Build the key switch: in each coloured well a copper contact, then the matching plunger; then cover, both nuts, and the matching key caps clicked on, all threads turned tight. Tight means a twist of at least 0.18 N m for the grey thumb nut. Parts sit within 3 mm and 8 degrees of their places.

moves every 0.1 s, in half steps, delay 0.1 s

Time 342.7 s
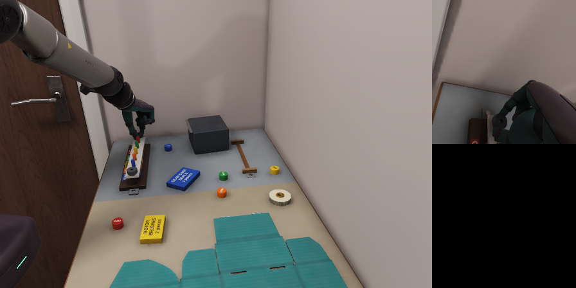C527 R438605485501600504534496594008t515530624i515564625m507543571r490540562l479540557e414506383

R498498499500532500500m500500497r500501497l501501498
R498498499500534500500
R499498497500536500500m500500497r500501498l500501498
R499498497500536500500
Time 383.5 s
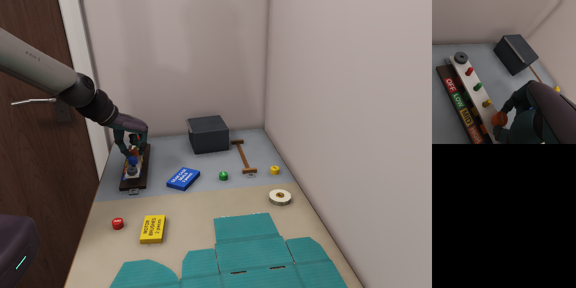C527 R443603449500600501580500560007t515532624i516564625m507545564r490543556l478542551e385495373

R496500498t504527489i505475489
R496492500t506528488i505472488
R496492500
Rt506519491i504478490
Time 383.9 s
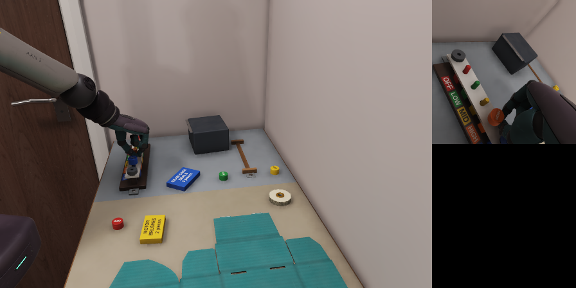C527 R445603448500600501580500560000t513549618i517554622m507545563r490543556l478542551e385495373

Rt505512494i504480490
Ri504479490
Rt506513494i504477489
hold
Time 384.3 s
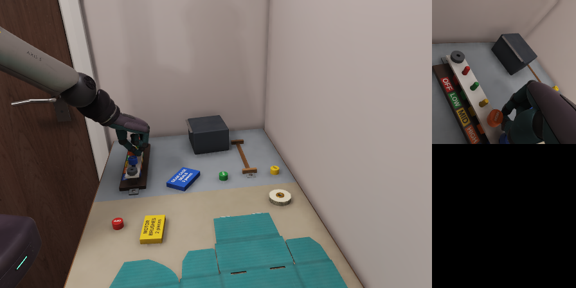C527 R444603448500600501580500560000t511550617i517556623m507545563r490543556l478542551e385495373

R496498498500500500500i505476488
Rt507514494i505475488
R496500498
Ri505475487
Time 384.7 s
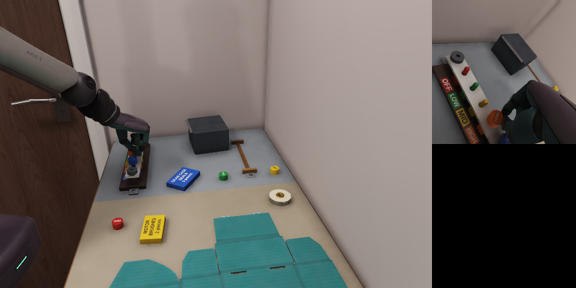C527 R445603448500600501580500560000t511551618i516555624m507545563r490543556l478542551e385495373

R498498499t507516493i505474487
Rt508516492
R496498498i505475487
hold
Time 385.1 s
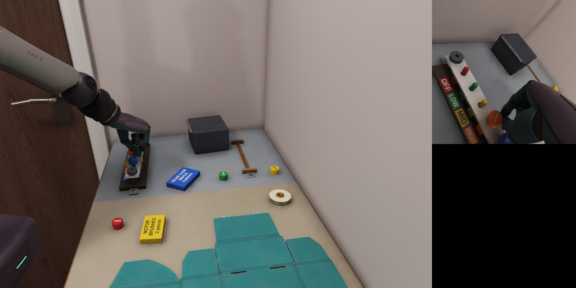C527 R445603448500600500580500560000t510551619i517554624m507545563r490543556l478542551e386495373

Rt507515491i505476487
R498498499t507515490i506476487
Rt507514490
Ri506478488
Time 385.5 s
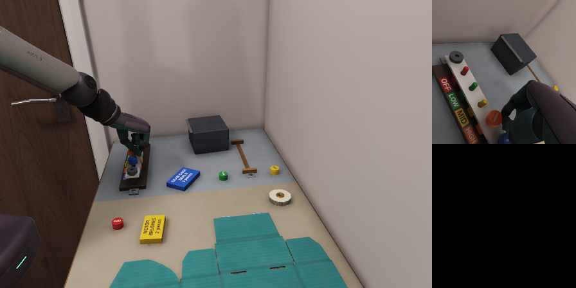C527 R445603448500600500580500560000t509551618i517554624m507545563r490543556l478542551e386495373

Rt507513491
Ri507480489
R496498500t506512492i506482491
R488500503t505501497i505492497m499500502r500499502l500500501
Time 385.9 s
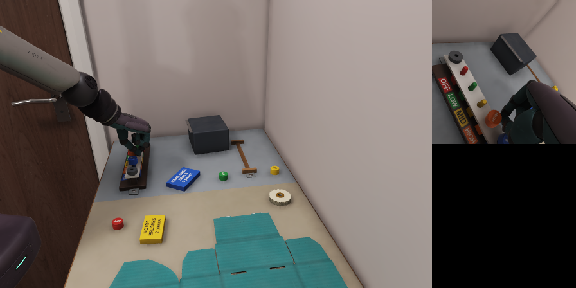C527 R445603448500600500580500560000t509550617i517552623m507545563r490543556l478542551e386495373

R482500505502498501500t503483503i502511504m499499507r500499504l500499503
R482500505t500472504i500522505r500499505l501498507
Rt501473505i498520503m500500506r500499504l501498506
Rt504481504i498512500m500500506
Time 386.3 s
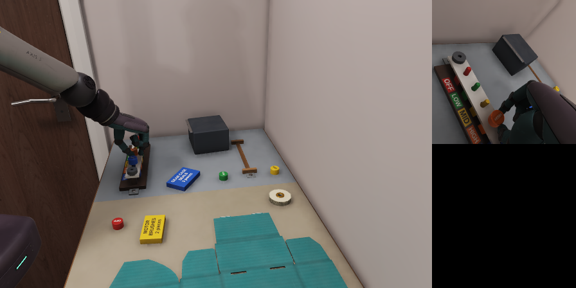C527 R444603449499600501580500560004t511535619i519564627m506544569r490542560l478540555e385494373

Rt503494503i498502499r500500502l500500502
Rt501500502i498498499r500500502l500500501
Rt500503501r500500502
Rt500503500i499498499r500500502
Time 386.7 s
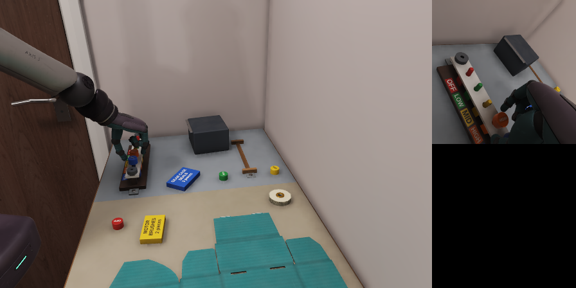C527 R443603449499600501580500561025t514519623i516574627m506544574r490541564l478540559e385494373

R499496497i499498499
R499482497t500502501r500499501
R501468498t501501501r500499501
R504462502
R510466507498500499500t501501500
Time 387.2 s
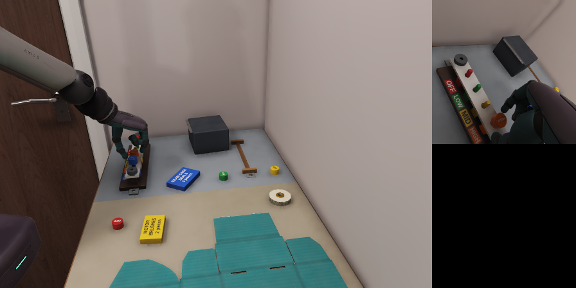C527 R443601449499600501580500561021t514522624i515571626m506544574r490540566l478539559e385494371

R522476515t500501500
R532488522
R529500518
R520508514
